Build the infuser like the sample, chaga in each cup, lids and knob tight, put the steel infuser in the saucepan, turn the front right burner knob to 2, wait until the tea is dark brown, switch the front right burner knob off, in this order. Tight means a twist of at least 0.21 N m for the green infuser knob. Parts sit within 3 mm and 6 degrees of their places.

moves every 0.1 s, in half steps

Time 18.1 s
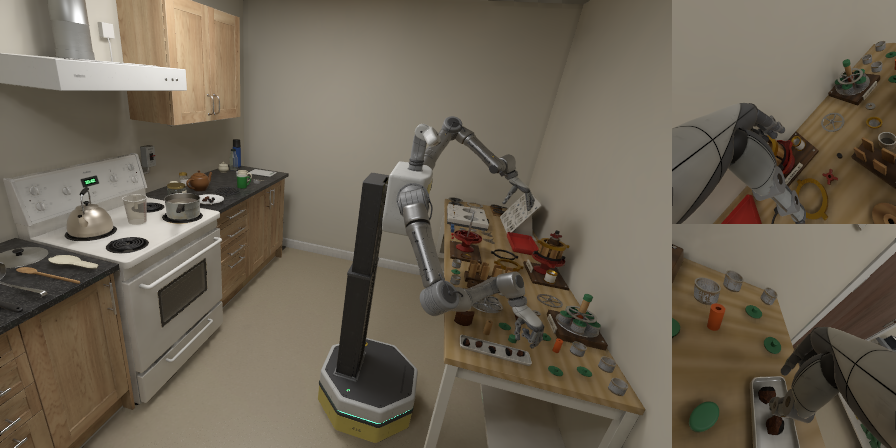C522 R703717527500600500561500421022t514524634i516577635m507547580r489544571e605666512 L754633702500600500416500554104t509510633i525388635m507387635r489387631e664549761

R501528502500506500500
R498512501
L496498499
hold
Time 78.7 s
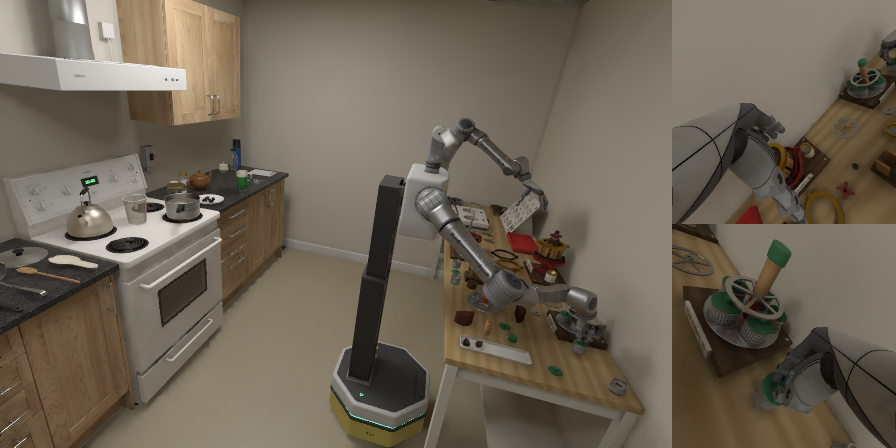C522 R767717538500600500597500525005t516538634i526557635m506560635r489546560e657651513 L770634698500600500416500554104t509510633i525388635m507387635r489387631e679549757

R464450541t501514496
R441456566t501514495e474498480
R425468587t501514495
R416474596t501514495
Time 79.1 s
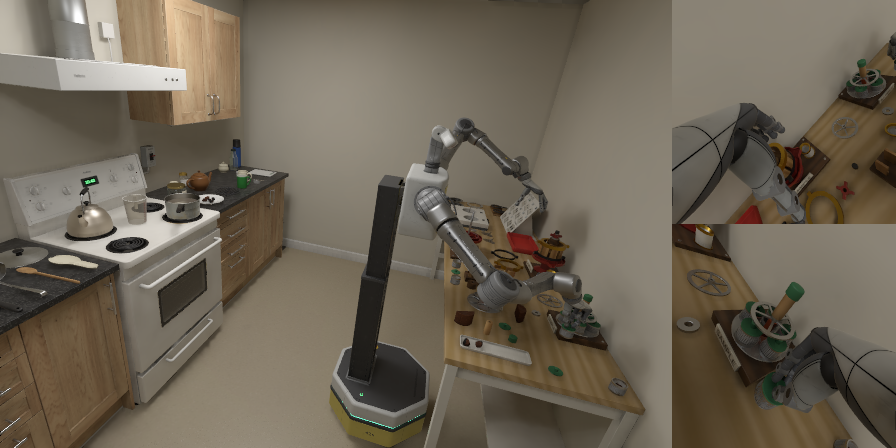C522 R755707552501600499597499525005t517538634i526558635m506560635r489546560e650652508 L770633698500600500416500554104t509510633i525388635m507387635r489387631e679549757

R413478599t501514495
R413480599t501514496
R414480601t501514496
R416480600t501514496
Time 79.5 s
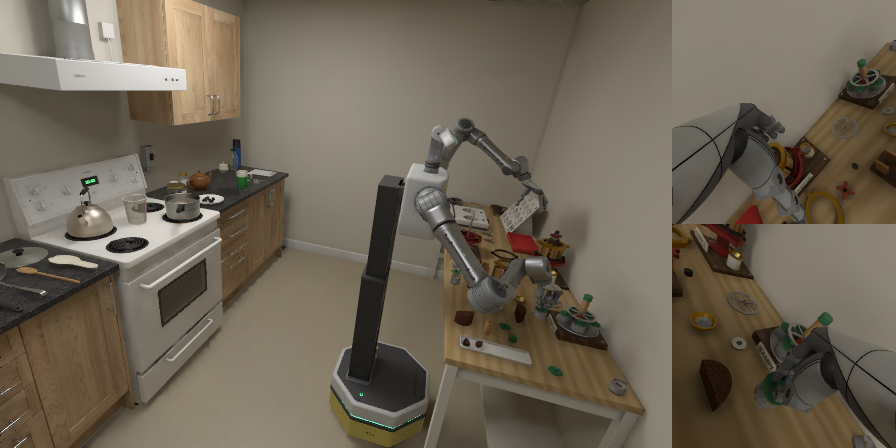C522 R739702570502600499597499525005t516538634i526558635m506560635r489546560e644659510 L770633699500600500416500554104t509510633i525388635m507387635r489387631e679549757

R416482600t501514495
R414488601t501514495
R413498599t501514495e510542543
R423528588t501514495
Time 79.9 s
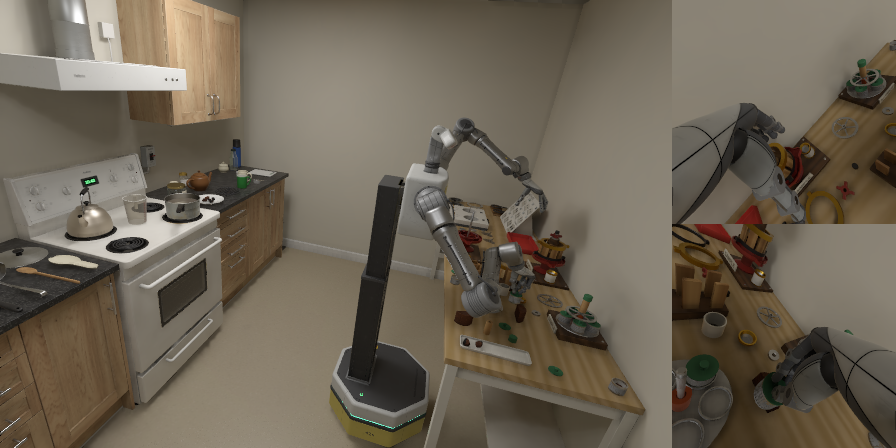C522 R719699594501600500597499525005t517538634i526558635m506560635r489546560e644668517 L770633699500600500416500554104t509510633i525388635m507387635r489387631e679549757

R439560571t501514496
R462570544t501514496
R483564515501500502500t501514496
R494538502t501514495
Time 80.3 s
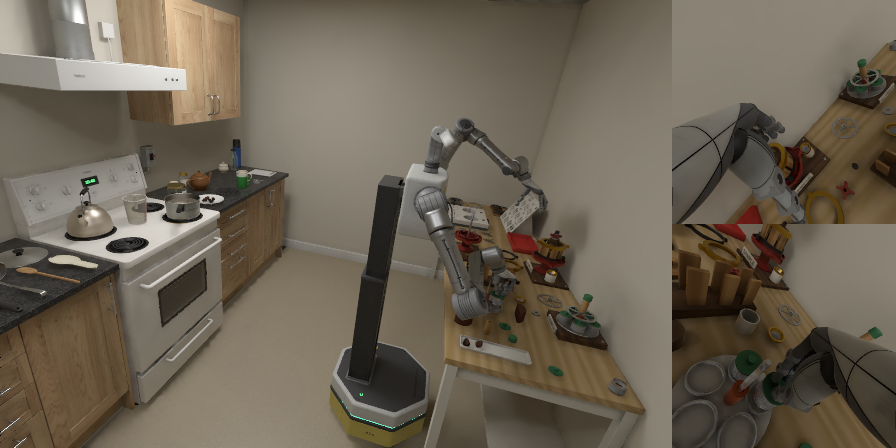C522 R711713605501600499597500525005t516538634i526558635m506560635r489546560e638678525 L770633699500600500416500554104t509510633i525388635m507387635r489387631e679549756

R498514499t501514495
Rt501514495
Rt501514495
Rt501514495
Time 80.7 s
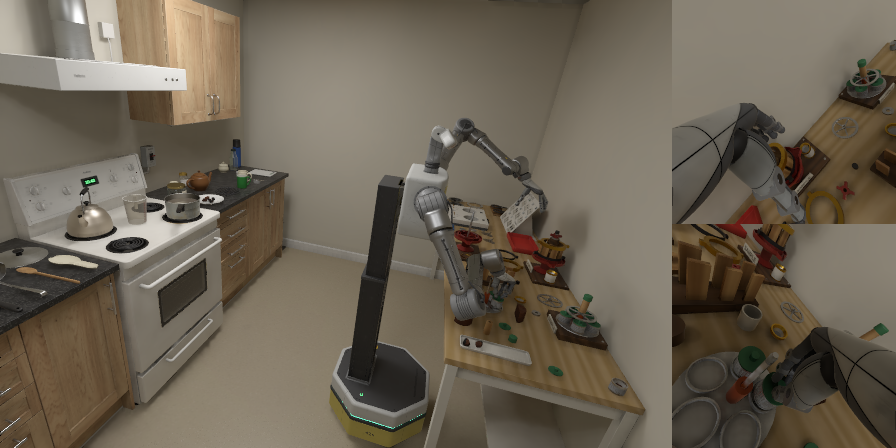C522 R711715605500600500597500525005t517538634i526558635m506560635r489546560e638679525 L770633699500600500416500554104t509510633i525388635m507387635r489387631e679549756

R498498499502500499500t501514496
R499500498t501514496
R499506498t501514496
R498510499t501514495
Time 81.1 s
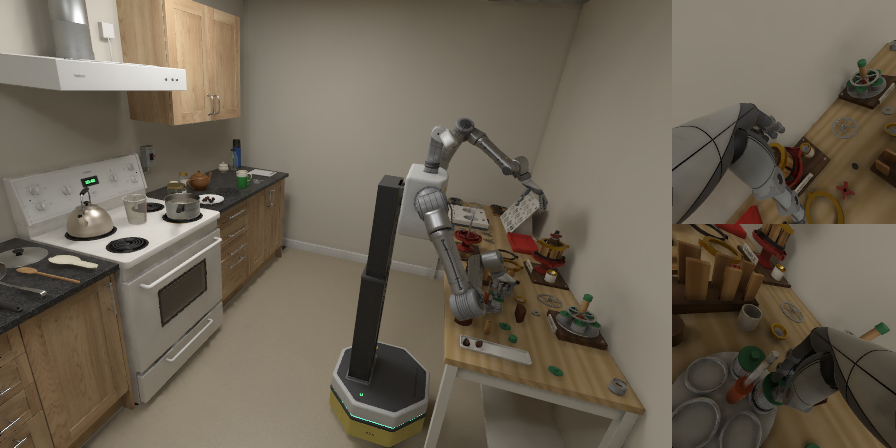C522 R711716605500600500597500525005t516538634i526558635m506560635r489546560e637679525 L770633699500600500416500554104t509510633i525388635m507387635r489387631e679549757

R498510501t501514495
R498508501t501514495
R496506499t501514495
Rt501514495
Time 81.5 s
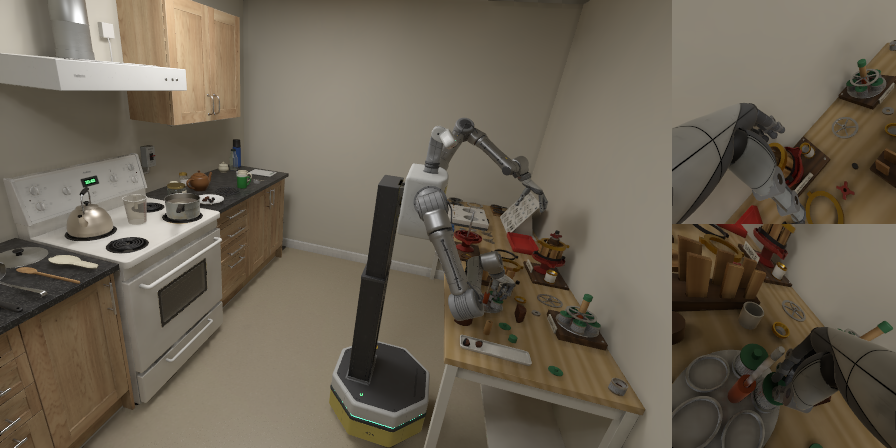C522 R711718605500600500597500525005t517538634i526558635m506560635r489546560e636680526 L770633699500600500416500554104t509510633i525388635m507387635r489387631e679549757

R498500499t501514496
Rt501514496
Rt501511497i498494498m500495498
R498496499t500504499i499498499m500498499
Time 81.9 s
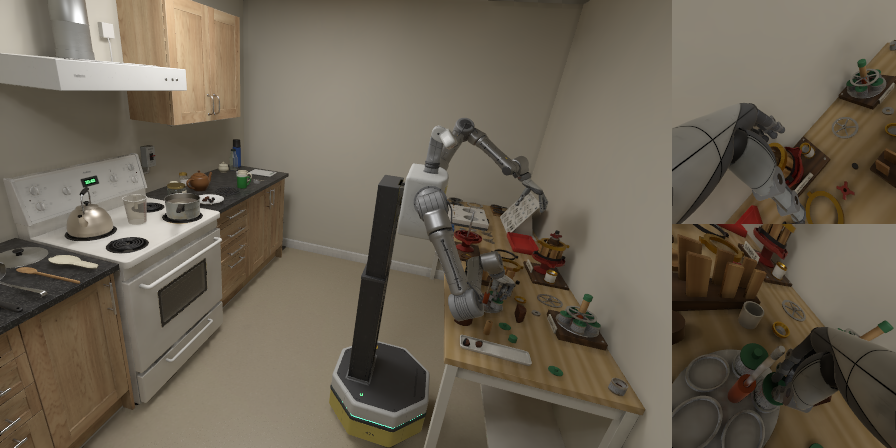C522 R711718605500600500597500525005t516538634i526558636m506560635r489546560e636680526 L770633699500600500416500554104t509510633i525388635m507387635r489387631e679549757

R498494499t500500499i500501500m500501500
Rt500499500
Rm500501500
Rt500499500i500501500
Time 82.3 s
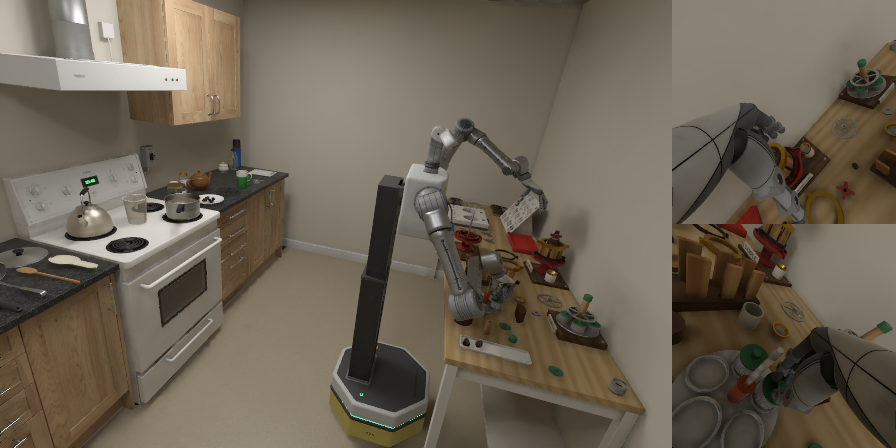C522 R711717605500600500597500525009t516536634i526559636m506562636r489546560e636680526 L770633699500600500416500554104t509510633i525388635m507387635r489387631e679549757

Rt500497500i500503500m500503500
Rt499494499i500509499m500508499r500499503
R498494494t499491500i500513500m500510500r500498506
R502486470t499491500i500512500m501510500r500497507e499480475
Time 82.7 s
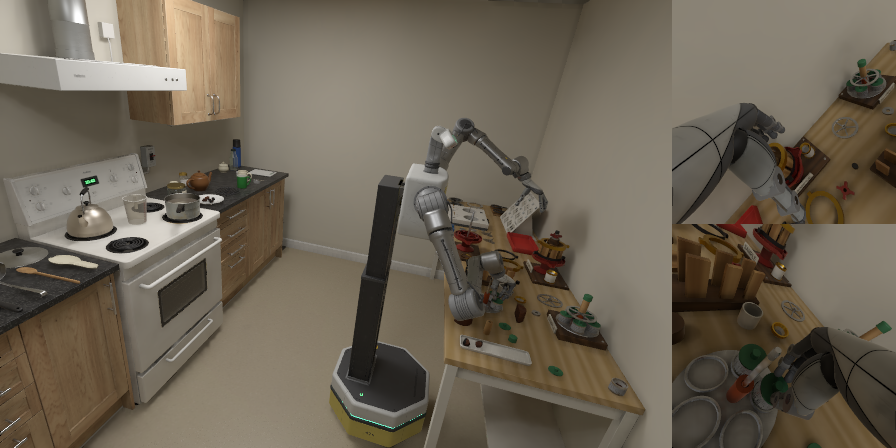C522 R711716604500600501597500525026t515529634i526570635m506571635r489544565e636679525 L770633699500600500416500554104t509510633i525388635m507387635r489387631e679549757

R508480440500504500500t499495500r500499506e490466455
R514484407500508500500t500499500i499503500r500500505e475456440
R517494383500510500500r500500503e463450433
R519502374500510500500e457448435
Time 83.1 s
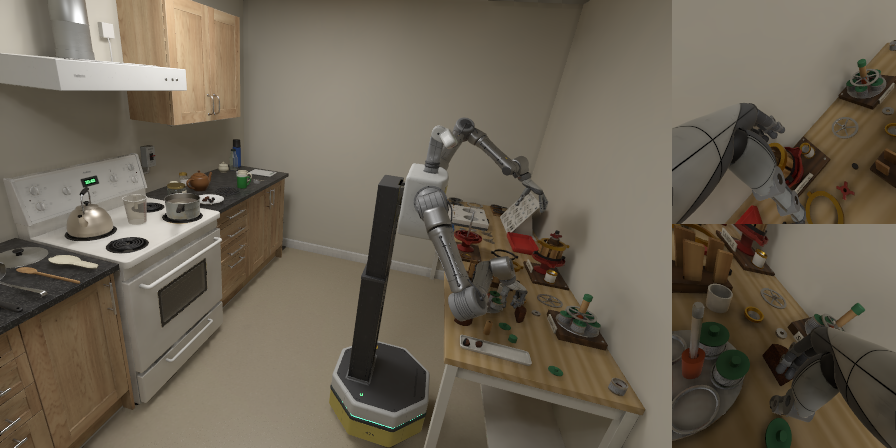C522 R715714583500600500598500520033t515526634i525575635m507575635r489543571e631670513 L770633698500600500416500554104t509510633i525388635m507387635r489387631e679549756

R521504374500510500500r500500501e459448443
R521502374499510498500e463448448
R519502374499510498500
R519504374500512500500
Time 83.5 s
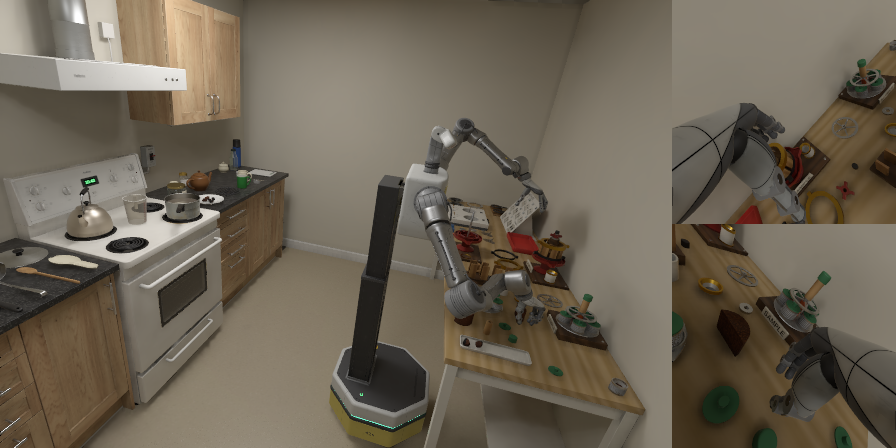C522 R719715555500600501599500512033t515526634i525575635m507575635r489544571e622659502 L770633698500600500416500554104t509510633i525388635m507387635r489387631e679549757

R520504376500512500500
R519504374498510499500
R519504374498510499500
R520504378500510500500
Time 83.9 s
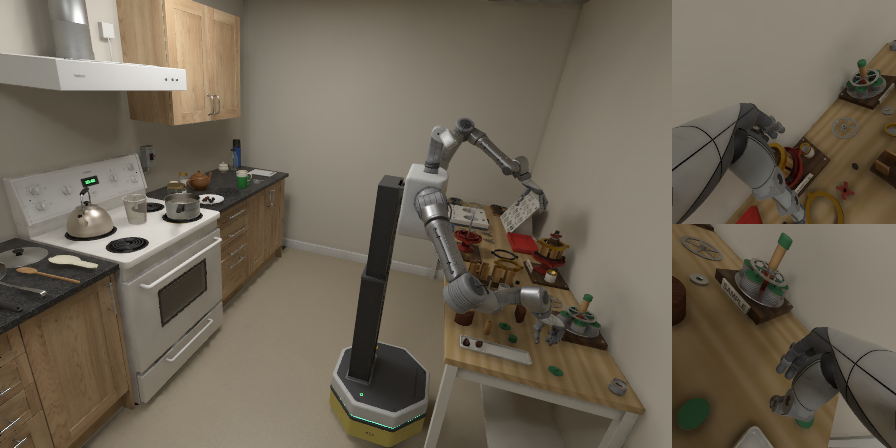C522 R724717528500600501600500504033t515526634i525575635m507575635r489544571e618649495 L770633698500600500416500554104t509510633i525388635m507387635r489387631e679549757

R520506385500510500500
R514512409498508499500e506478492
R508518438498506499500
R502512470
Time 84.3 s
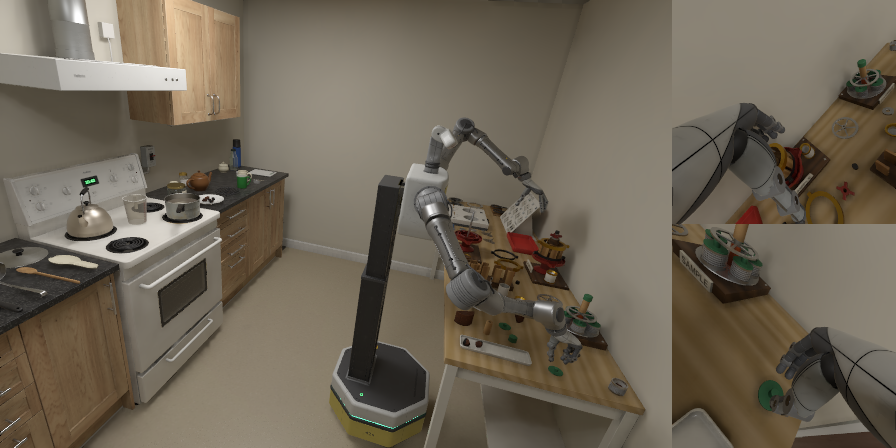C522 R727720510500600501600500499033t515526634i525575635m507575635r489544571e618644493 L770633698500600500416500554104t509510633i525388635m507387635r489387631e679549757

hold
R499498502
hold
hold
hold
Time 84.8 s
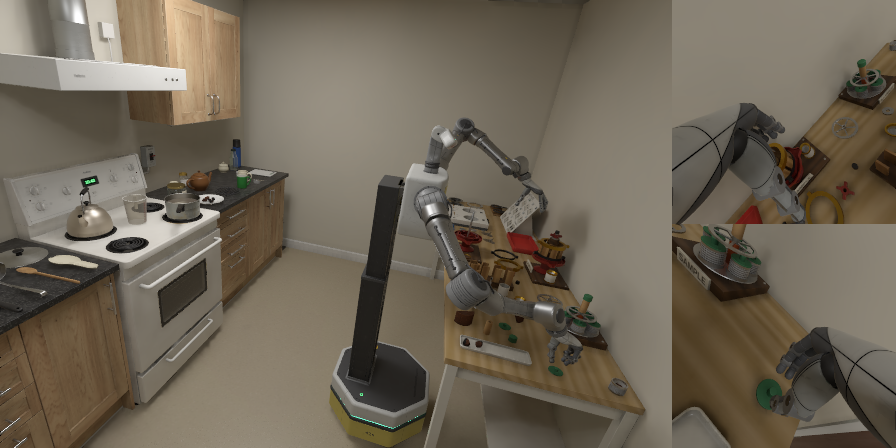C522 R727720509500600500600500499033t515526634i525575635m507575635r489544571e618644493 L770633698500600500416500554104t509510633i525388635m507387635r489387631e679549757

R499498502
hold
R499498502
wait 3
R499518496t500503500i500497500m500497500
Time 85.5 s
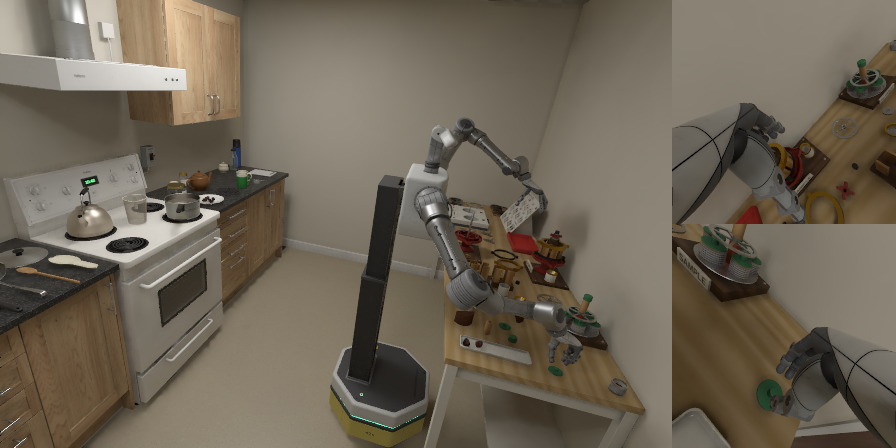C522 R728720510500600500600500499033t515526634i525575635m507575635r489544571e619644493 L770633698500600500416500554104t509510633i525388635m507387635r489387631e679549757

R500536494t501505500i500495500m500495500
R500536494i500495500m500495500
R499526496498500501500t501504500i500495500m500495500
R498512501t501503500i500495500m500495500
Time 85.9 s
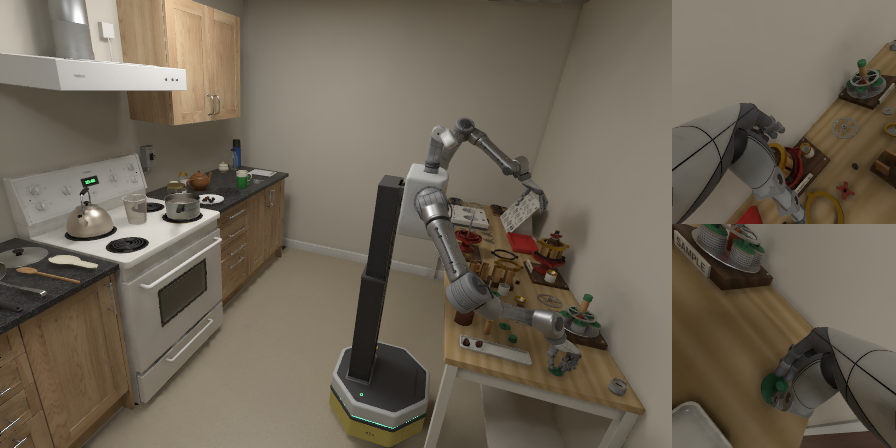C522 R728728509500600500600500499021t515532634i525568636m507569635r489544571e620648495 L770633698500600500416500554104t509510633i525388635m507387635r489387631e679549757

R496502501500500500500t500503500i500495500m500495500
Rt501503500i500495500m500495500
R498498501t501504500i500495500m500495500
Ri500494500m500495500
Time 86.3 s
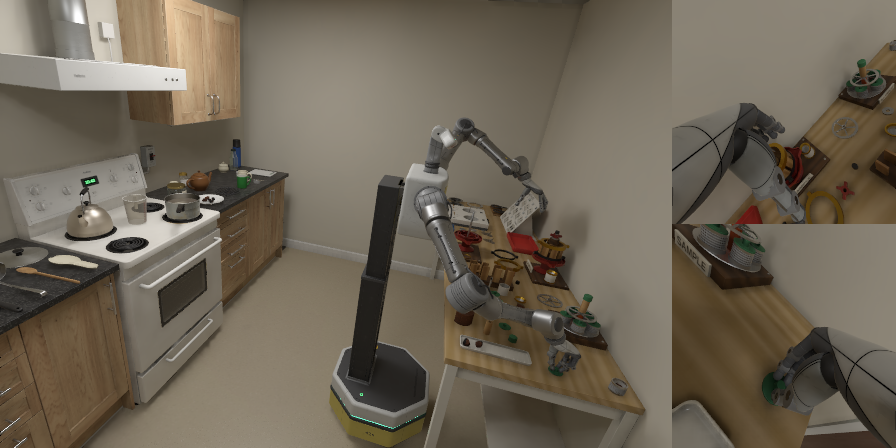C522 R728728509500600500600500499010t516536634i525562636m507562636r489544571e620649496 L770633698500600500416500554104t509510633i525388635m507387635r489387631e679549757

Rt501504500i500494500m500495500
Rt500499500i500494500m500499500
Rt500503499i500498499m500498499
Rt501510497i499497498m499496498r500500498
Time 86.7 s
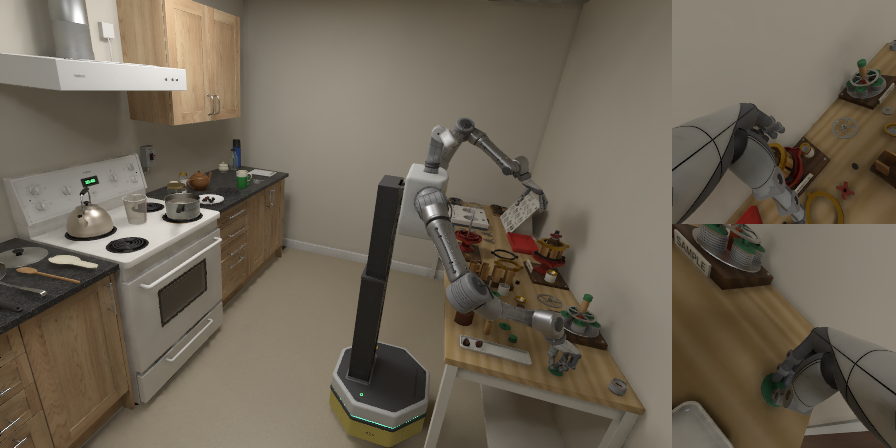C522 R728728509500600500600500499008t516535634i526558636m507560636r489544571e620649496 L770633698500600500416500554104t509510633i525388635m507387635r489387631e679549757

Rt502514496i499496498m499494497r500500497
R498492501t501510497i499496498m500496498r500500497
R502484499t501510498i499495498m500495498r500500497
R523472492500504500500t501509498i498494498r500500497
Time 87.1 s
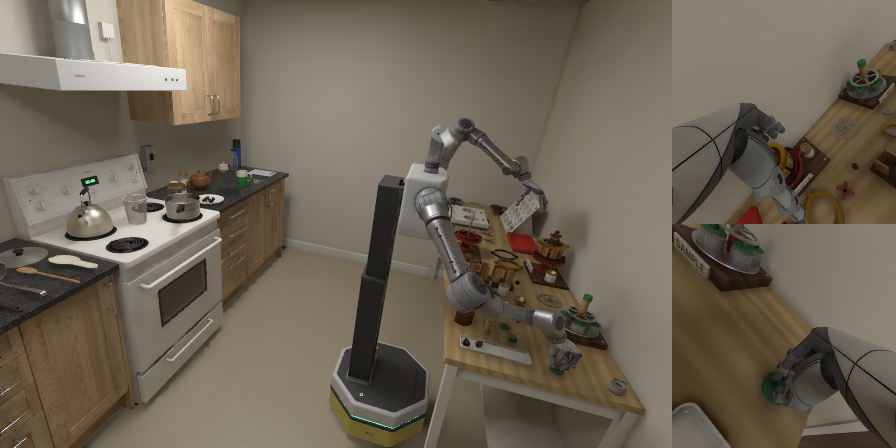C522 R729726508500600500600500499006t516538634i526559635m507560636r489544567e620648495 L770633698500600500416500554104t509510633i525388635m507387635r489387631e679549757

R547462483500508500500t501510497m500494497r500500497
R575458471500512500500t501510497r500500497
R596460463500516500500t501511497r500501497
R603462461498520501500t501512496r500501497
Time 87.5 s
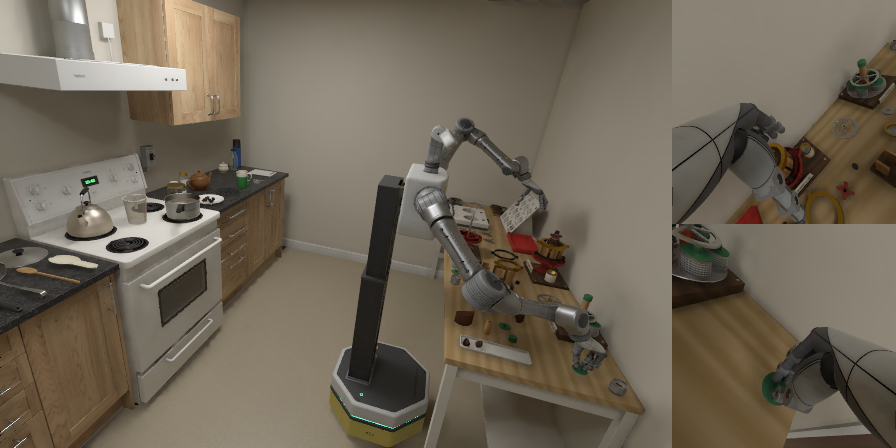C522 R746718501499600501599501489006t516537634i525559636m507560635r489544563e633646497 L770633698500600500416500554104t509510633i525388635m507387635r489387631e679549756

R605462461498520499500t501513496i499493497m499493497r500501497
R605466461499520498500t501514496r500501498
R598474463498518499500t501513495r500501499
R576494473498512499500t501513496r500502499
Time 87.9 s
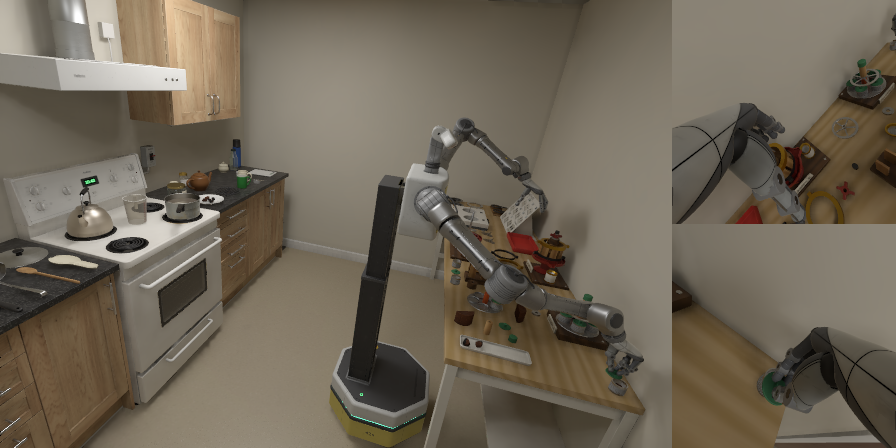C522 R768712493499600501597501475005t517538634i526558635m506560635r489546561e655644507 L770633698500600500416500554104t509510633i525388635m507387635r489387631e679549757

R549510482498508499500t501513496
R522510490t501513496
Rt501513496
Rt501513496
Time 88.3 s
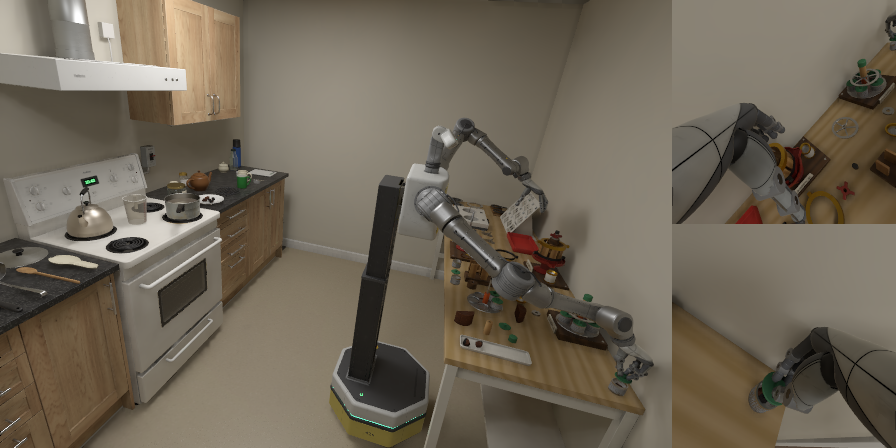C522 R773714491500600500596501473005t517538634i526558635m506560635r489547560e664644514 L770633698500600500416500554104t509510633i525388635m507387635r489387631e679549757

R494500502t500513496
R496502501t500513496
R496512501t500513496
R494522502t500513496
